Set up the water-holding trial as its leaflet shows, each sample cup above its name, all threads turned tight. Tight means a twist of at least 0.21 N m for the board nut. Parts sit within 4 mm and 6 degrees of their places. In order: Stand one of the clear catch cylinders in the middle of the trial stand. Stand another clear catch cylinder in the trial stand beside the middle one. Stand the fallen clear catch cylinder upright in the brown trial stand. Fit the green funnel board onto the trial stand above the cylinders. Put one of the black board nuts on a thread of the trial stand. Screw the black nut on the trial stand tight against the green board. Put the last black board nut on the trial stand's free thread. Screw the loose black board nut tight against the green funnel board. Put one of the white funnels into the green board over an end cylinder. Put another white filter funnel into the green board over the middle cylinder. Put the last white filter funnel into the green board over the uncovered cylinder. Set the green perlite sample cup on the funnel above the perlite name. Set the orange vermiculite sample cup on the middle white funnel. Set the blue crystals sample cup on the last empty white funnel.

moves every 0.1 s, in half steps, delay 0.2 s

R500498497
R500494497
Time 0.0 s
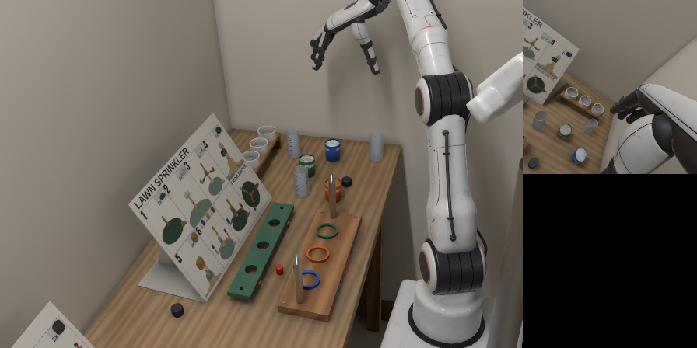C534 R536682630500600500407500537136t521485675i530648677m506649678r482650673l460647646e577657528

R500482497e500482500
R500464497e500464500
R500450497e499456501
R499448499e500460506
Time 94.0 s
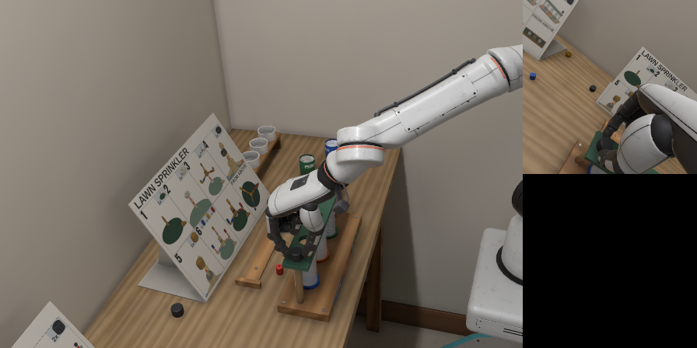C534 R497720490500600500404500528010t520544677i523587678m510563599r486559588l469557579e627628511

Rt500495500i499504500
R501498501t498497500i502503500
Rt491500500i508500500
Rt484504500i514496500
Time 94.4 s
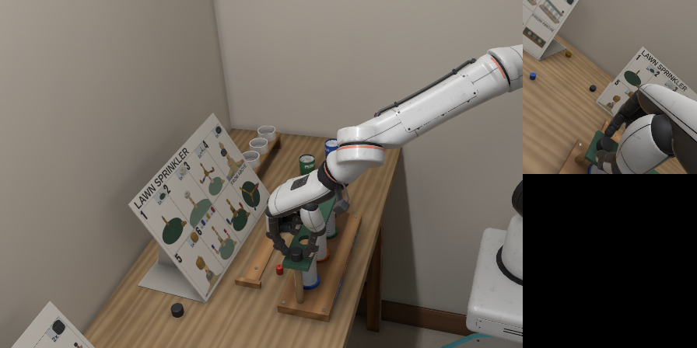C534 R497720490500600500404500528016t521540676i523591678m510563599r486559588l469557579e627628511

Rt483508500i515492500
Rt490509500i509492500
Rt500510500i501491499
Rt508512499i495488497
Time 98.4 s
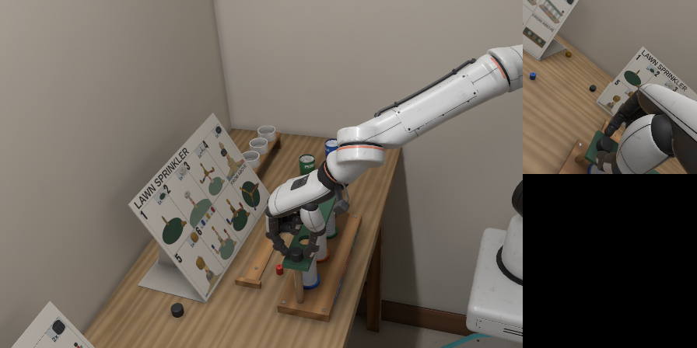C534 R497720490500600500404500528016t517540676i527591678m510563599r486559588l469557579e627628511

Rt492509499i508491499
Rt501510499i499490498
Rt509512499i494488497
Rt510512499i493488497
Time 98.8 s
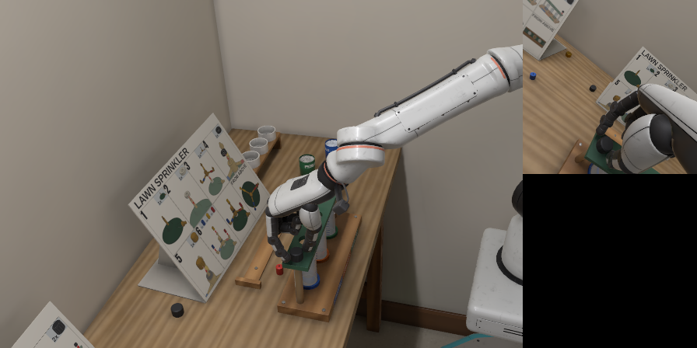C534 R497720490500600500404500528000t503550676i540580677m510563599r486559588l469557579e627628511

Rt511508500i495492498
R501500501t512508499i495492497
Rt513508498i495493496
Rt514509497i494492496
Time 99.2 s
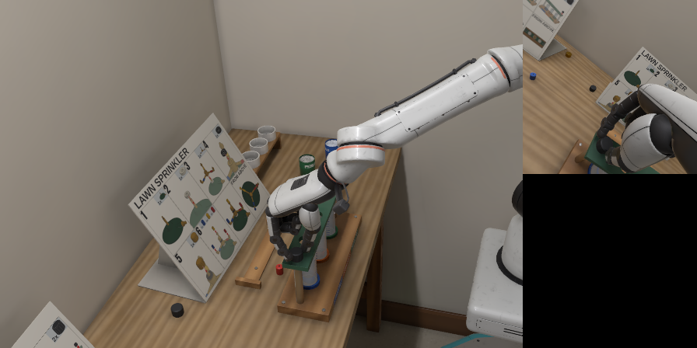C534 R497720490500600500404500528000t505550677i537580678m510563599r486559588l469557579e627628511

Rt514510497i493492496
Rt514511496i493490496
Rt513512496i494489496
Rt511513496i495488496
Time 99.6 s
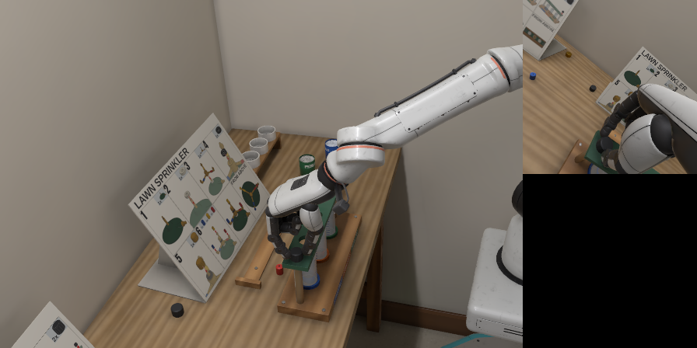C534 R497720490500600500404500528008t514545677i529586678m510563599r486559588l469557579e627628511

Rt509514496
Rt502498500i498502500
Rt500495500i499505500
Rt498496500i501504500
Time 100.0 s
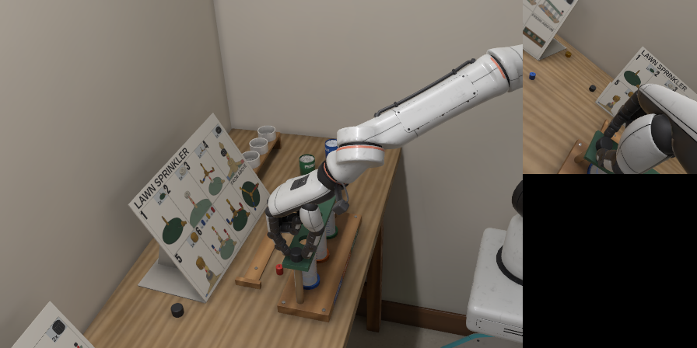C534 R497720491500600500404500528011t522543677i522588678m510563599r486559588l469557579e627628511

Rt492498500i507501500
Rt486503500i514497500
Rt484508500i516493500
Rt489510499i511492499
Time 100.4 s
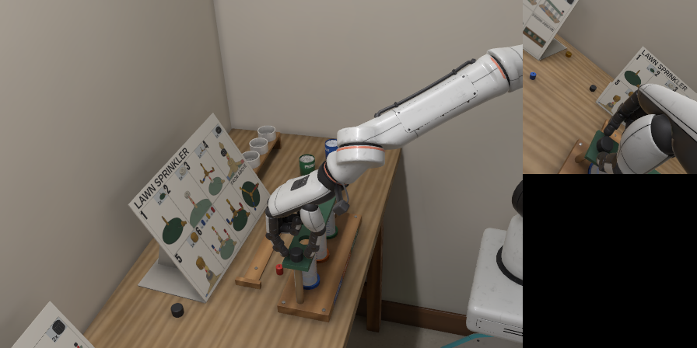C534 R497720490500600500404500528015t513540677i530590678m510563599r486559588l469557579e627628510

Rt497510499i502491499
Rt506511499i495489498
Rt510512499i493487497
Rt512508499i495492497
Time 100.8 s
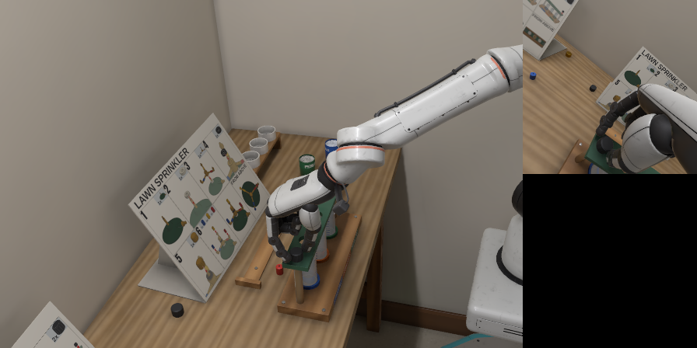C534 R497720490500600500404500528000t503551676i539579678m510563599r486559588l469557579e627628510

hold
Rt512508498i495492496
Rt513509498i494492496
Rt513509497i493492496
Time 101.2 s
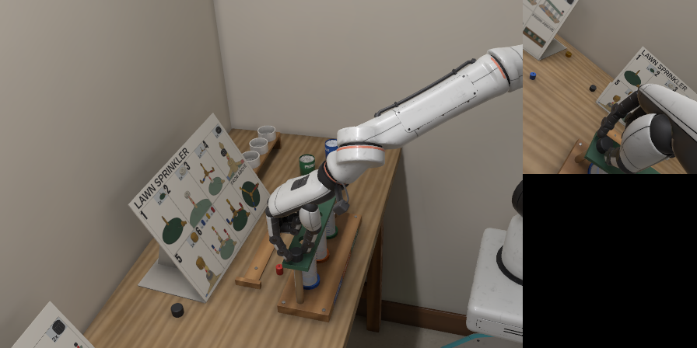C534 R497720490500600500404500528001t506549676i537580678m510563599r486559588l469557579e627628511

Rt514510497i493491496
Rt513512496i493489496
Rt512513496i494488496
Rt510514496
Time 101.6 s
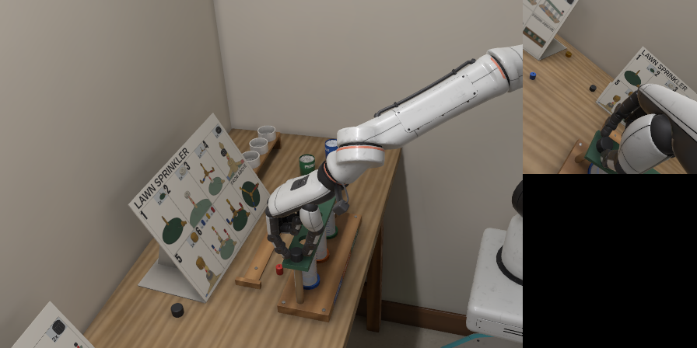C534 R497720490500600500404500528008t514545677i529586678m510563599r486559588l469557579e627628510

Rt503499499i498501499
Rt501496499i500504499
Rt500496500i500504500
Rt495497500i504502500
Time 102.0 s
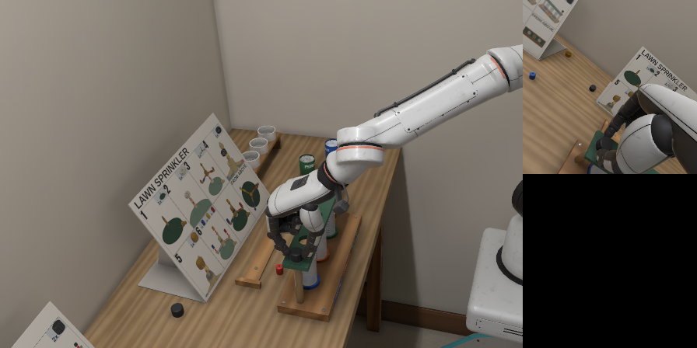C534 R497720490500600500404500528012t521543676i522589678m510563599r486559588l469557579e627628511

Rt488501500i511499500
Rt483506500i515494500
Rt485509500i513492500
Rt494509500i506491500
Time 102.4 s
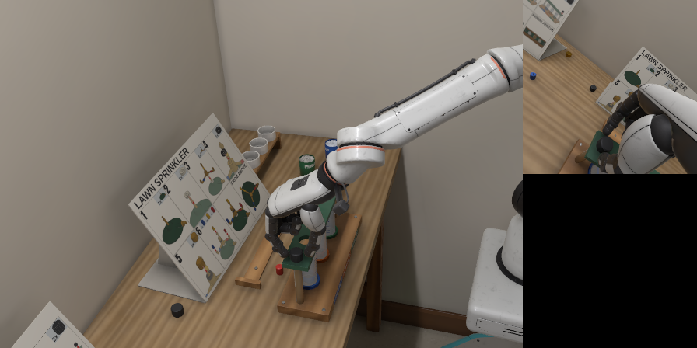C534 R497720490500600500404500528015t512541676i531590678m510563599r486559588l469557579e627628510

Rt504511499i498490498
Rt510513499i494487497
Rt512509499i494491497
hold
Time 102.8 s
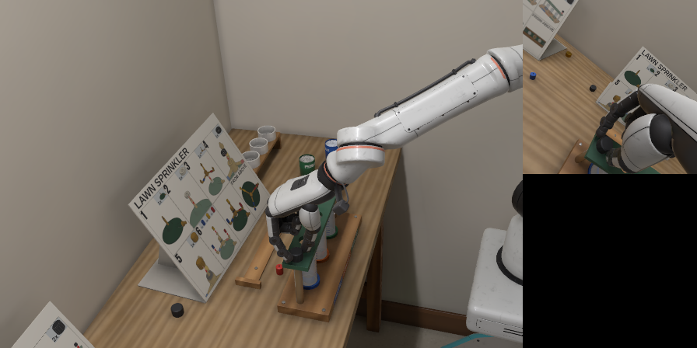C534 R497720490500600500404500528000t504551676i539579677m510563599r486559588l469557579e627628510

Rt512508499i495492497
Rt512508498i494492496
Rt513509497i493492496
Rt514510497i493491496
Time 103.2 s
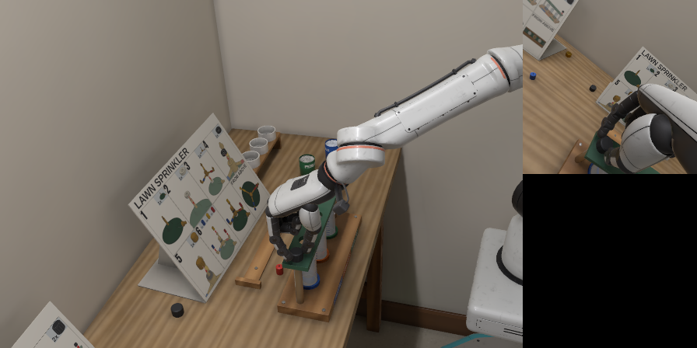C534 R497720490500600500404500528003t508548677i535582678m510563599r486559588l469557579e627628511

Rt513511496i493490496
Rt512513496i494489496
Rt511514496i496488496
Rt504500500i497501500
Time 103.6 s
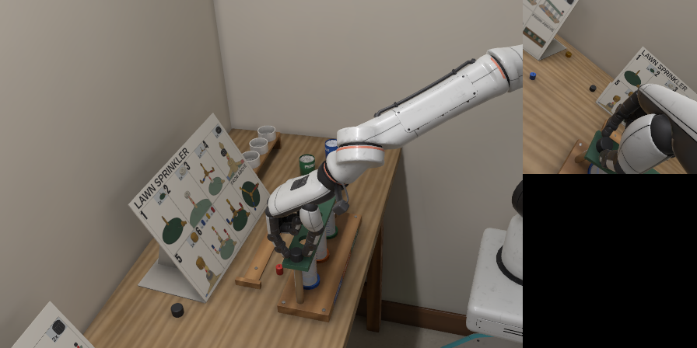C534 R497720490500600500404500528009t518544677i525587678m510563599r486559588l469557579e627628511

Rt502497499i499503499
Rt501495499i500504499
Rt498497500i502503500
Rt490500500i508500500
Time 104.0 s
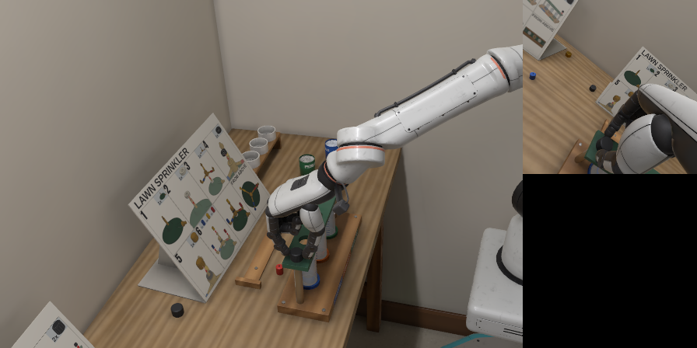C534 R497720490500600500404500528013t522542676i522590678m510563599r486559588l469557579e627628511

Rt484505500i514496500
Rt484508500i515492500
Rt490509500i509492500
Rt500510500i501491499
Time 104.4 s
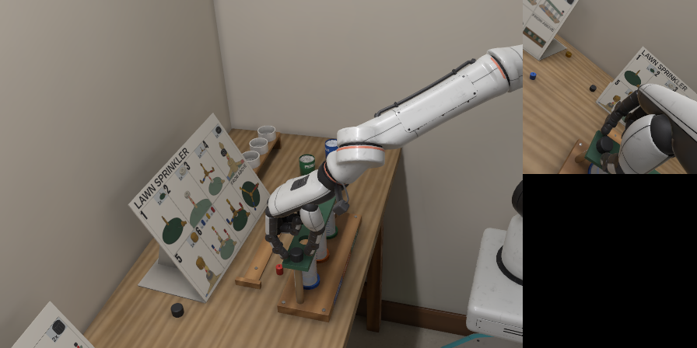C534 R497720490500600500404500528012t508543676i535589678m510563599r486559588l469557579e627628510

Rt508512499i495488497
Rt511512498i494487496
Rt512508499i495492498
Ri495492497
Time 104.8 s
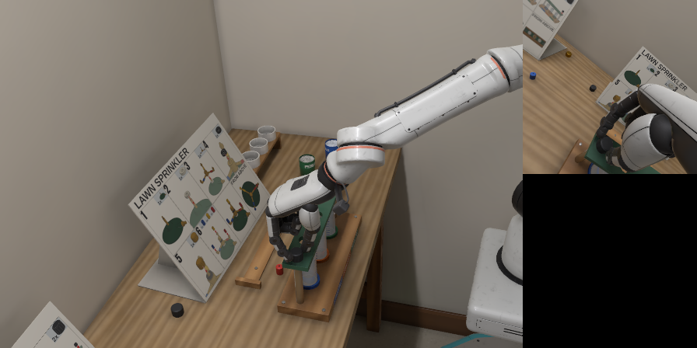C534 R497720490500600500404500528000t504551676i538579677m510563599r486559588l469557579e627628511

Rt512508499i494492497
Rt513509497i494492496
Rt514509497i493492496
Rt514511496i493491496
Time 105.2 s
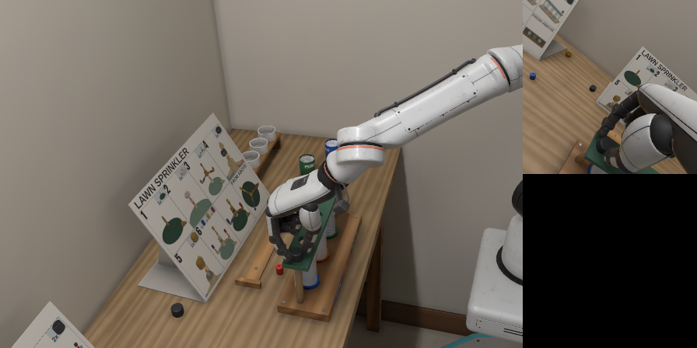C534 R497720490500600500404500528004t508548677i534582678m510563599r486559588l469557579e627628511

Rt513512496i493489496
Rt512513496i495488496
Ri497487496
Rt502499499i498502499
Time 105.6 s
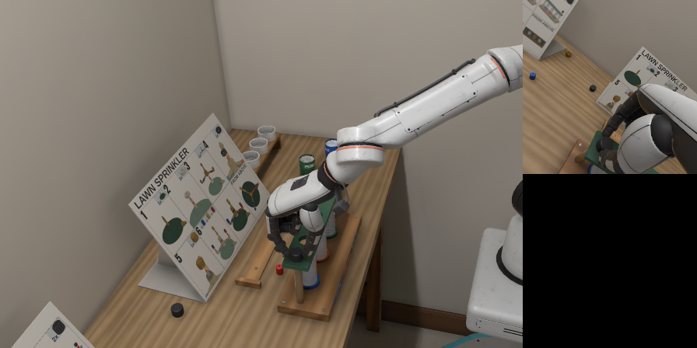C534 R497720490500600500404500528009t518544677i525587679m510563599r486559588l469557579e627628511

Rt500496499i499505499
Rt499496500i501504500
Rt494498500i506502500
Rt487502500i512498500
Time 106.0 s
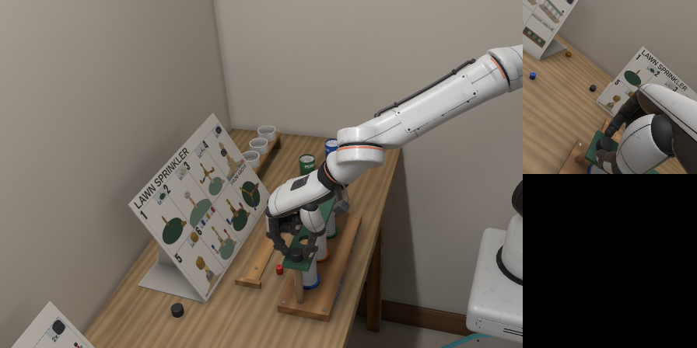C534 R497720490500600500404500528015t521541676i522591678m510563599r486559588l469557579e627628511

Rt483507500i515493500
Rt486509500i512492500
Rt496510500i505491500
Rt505511499i497489498
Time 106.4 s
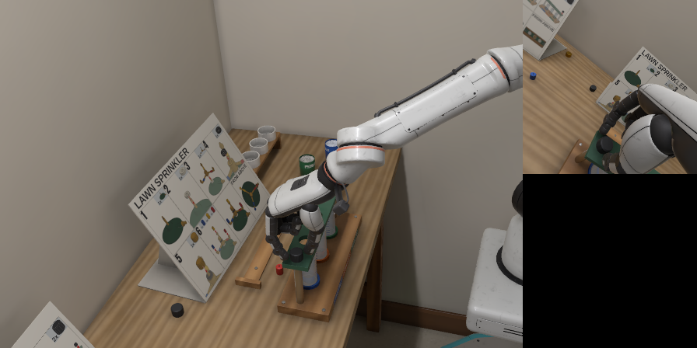C534 R497720490500600500404500528009t505544676i538587678m510563599r486559588l469557579e627628510

Rt510513498i493487496
Rt512508499i494491497
Ri495492497
Rt512507499i495492497
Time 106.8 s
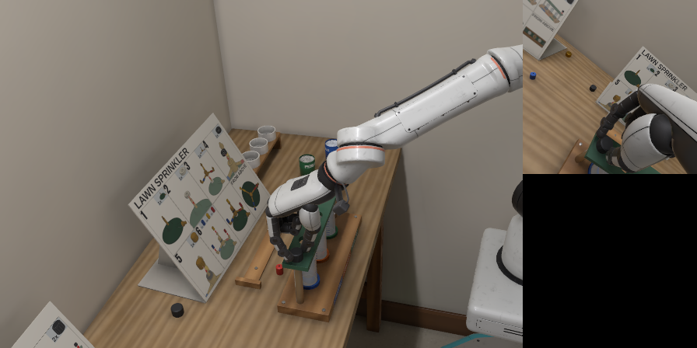C534 R497720490500600500404500528000t504552676i538579678m510563599r486559588l469557579e627628510

Rt512508498i494492496
Rt513509497i493492496
Rt514510497i493491496
Rt513512496i493490496
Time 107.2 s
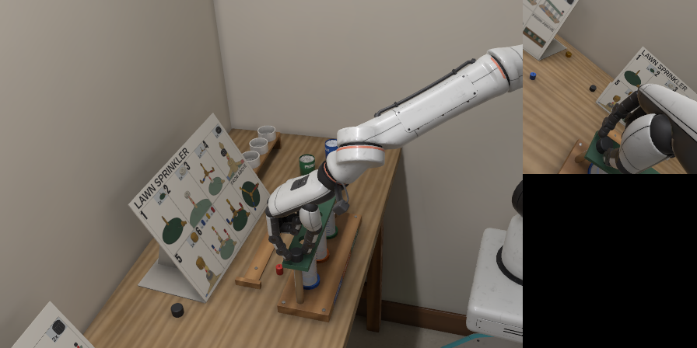C534 R497720490500600500404500528005t510547677i532583678m510563599r486559588l469557579e627628510

Rt512513496
Rt510514496i496487496
Rt504500500i497501500
Rt502497499i499503499
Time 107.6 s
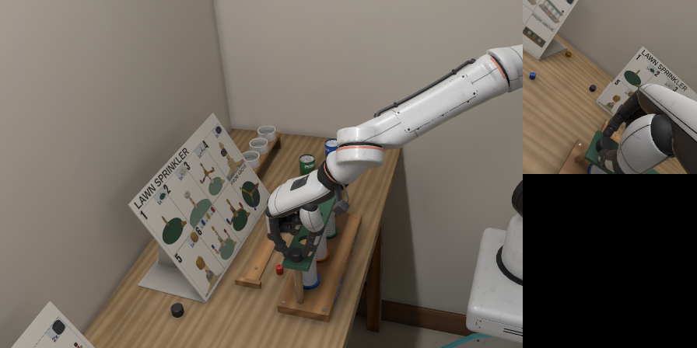C534 R497720490500600500404500528010t520544677i523587678m510563599r486559588l469557579e627628511

Rt500495499i500504499
Rt496497500i503503500
R501500501t490500500i510500500
Rt484506500i515495500
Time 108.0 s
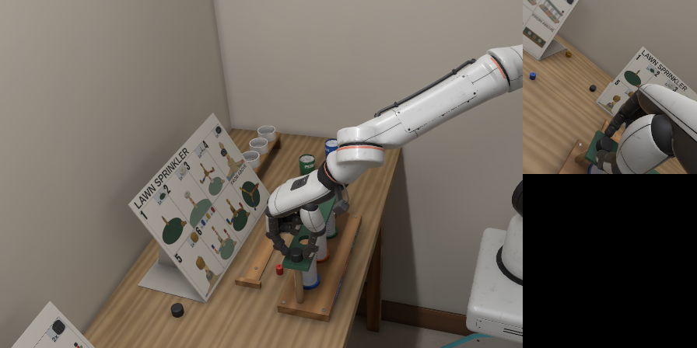C534 R497720490500600500404500528015t521540676i522591678m510563599r486559588l469557579e627628511

Rt485509500i515492500
Rt492509500i508491500
Rt501510499i499490498
Rt509512499i494487497
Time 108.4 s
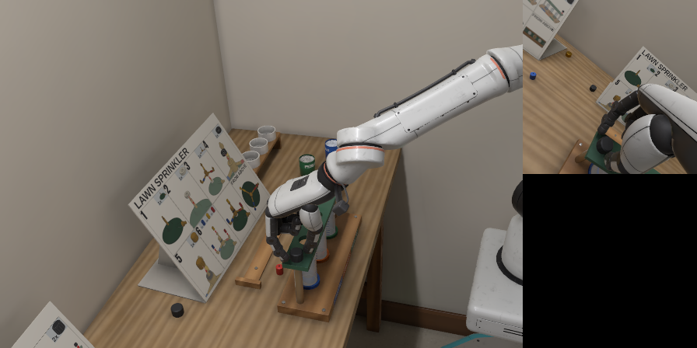C534 R497720490500600500404500528006t503546676i540585678m510563599r486559588l469557579e627628510

Rt510513498i493488496
Rt512508500i495492498
R501498501t512508499i495493497
Rt513508498i494493497
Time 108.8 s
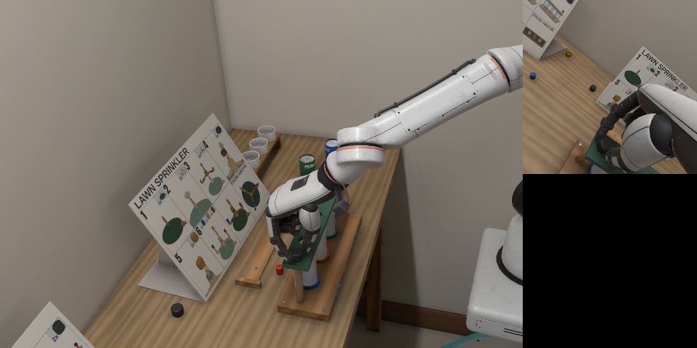C534 R497720490500600500404500528000t504551676i537579678m510563599r486559588l469557579e627628510

Rt513509497i493492496
Rt514510497i493492496
Rt513511496i493490495
Rt512513496i494489496
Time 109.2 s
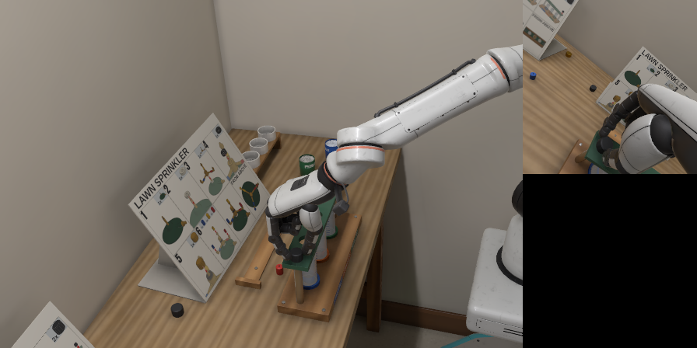C534 R497720490500600500404500528007t512546677i531584678m510563599r486559588l469557579e627628510

Rt511514496i496488496
hold
Rt502498499i498502500
Rt500495499i499505500
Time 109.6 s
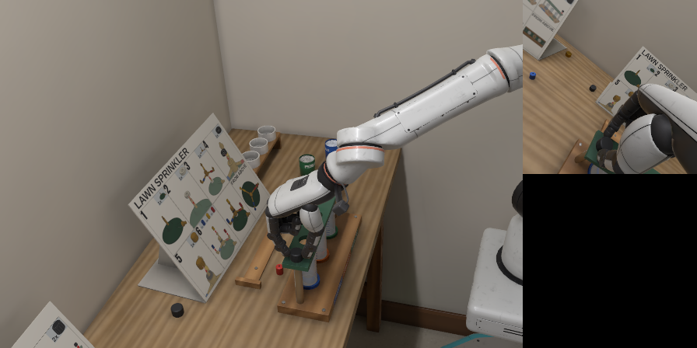C534 R497720490500600500404500528010t520544677i523587678m510563599r486559588l469557579e627628510

Rt499496500i501504500
Rt493498500i507501500
Rt486503500i513497500
Rt483508500i515493500
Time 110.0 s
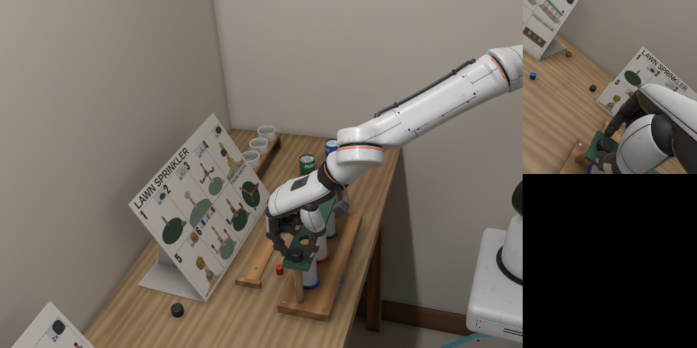C534 R497720490500600500404500528016t520540676i523591678m510563599r486559588l469557579e627628510

Rt488510500i511492500
Rt498510500i503491499
Rt507512499i496488497
Rt510512498i493487496
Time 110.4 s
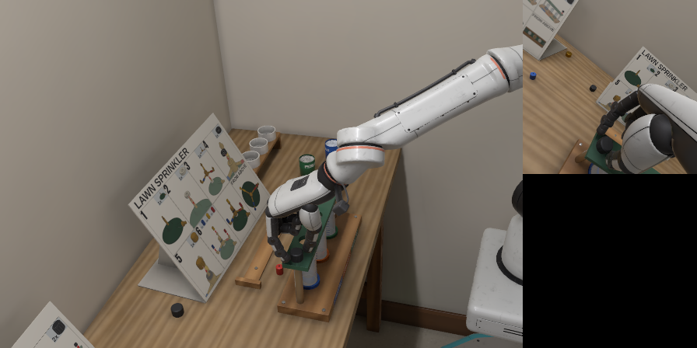C534 R497720490500600500404500528001t502550676i540582678m510563599r486559588l469557579e627628510

Rt512508499i495492497
Ri495492497
Rt513508499i495493497
Rt513509497i494492496
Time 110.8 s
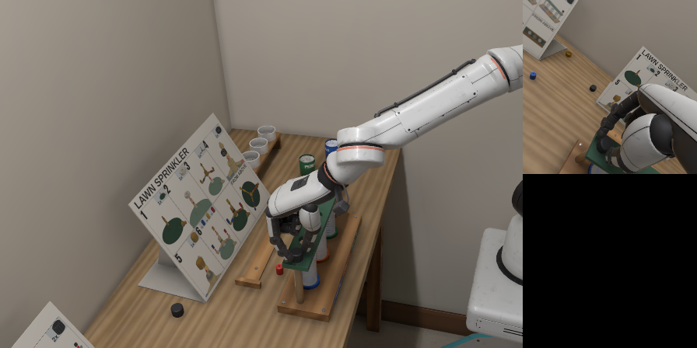C534 R497720490500600500404500528000t506550677i537580678m510563599r486559588l469557579e627628510

Rt513509497i493492496
Rt514510496i493491496
Rt513512496i493490496
Rt512513496i495488496
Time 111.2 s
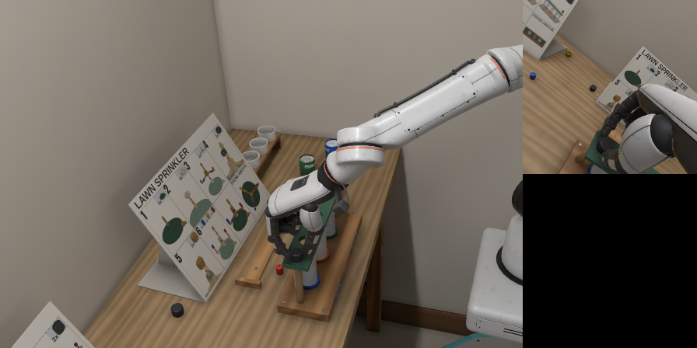C534 R497720490500600500404500528008t513545677i529585678m510563599r486559588l469557579e627628510

Ri497487496
Rt503499500i498501500
Rt501496500i499504500
Rt500496500i500505500
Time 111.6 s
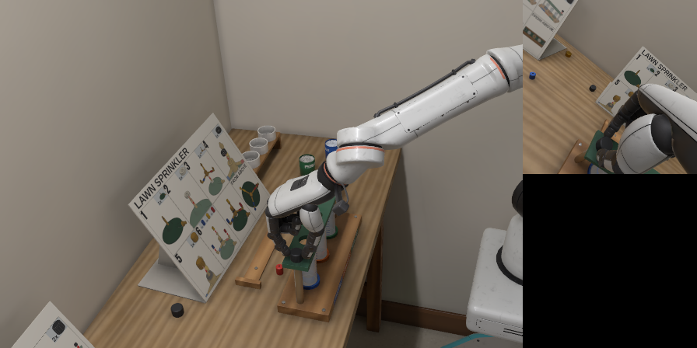C534 R497720490500600500404500528011t521543677i522588678m510563599r486559588l469557579e627628511

Rt496498499i505502499
Rt488501500i511499500
Rt483506500i515494500
Rt485509500i513492500
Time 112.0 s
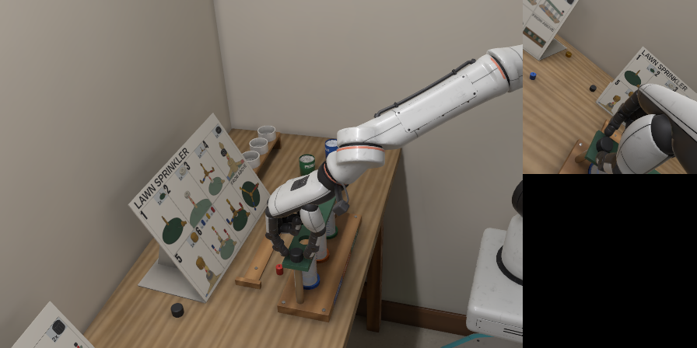C534 R497720490500600500404500528016t518540676i526591678m510563599r486559588l469557579e627628510

Rt494510499i506491499
Rt504511499i499490498
Rt510512499i494487497
Rt512509500i494491498
